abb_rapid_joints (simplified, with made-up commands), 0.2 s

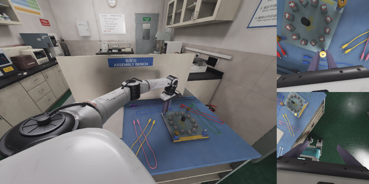R joints 150 32 -101 85 -39 115 -120, 335 -164 525, 0 0 -100, 0 -100 0, 128. L joints 77 33 -78 39 -101 85 -86, 615 383 64, 0 1 -100, -100 3 0, 27. Torso joints 404. Base. Head 54 32. Camera 123 72 575, 50 68 -53, 81 -59 0
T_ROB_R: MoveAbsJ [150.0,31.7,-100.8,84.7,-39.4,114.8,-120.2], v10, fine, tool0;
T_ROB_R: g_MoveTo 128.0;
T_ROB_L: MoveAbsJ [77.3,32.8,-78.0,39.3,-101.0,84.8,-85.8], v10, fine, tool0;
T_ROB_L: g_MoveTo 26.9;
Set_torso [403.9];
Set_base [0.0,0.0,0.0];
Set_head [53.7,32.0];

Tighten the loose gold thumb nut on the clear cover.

T_ROB_L: MoveAbsJ [77.7,32.4,-79.0,38.5,-100.1,85.1,-113.2], v20, fine, tool0;
T_ROB_L: g_MoveTo 0.3;
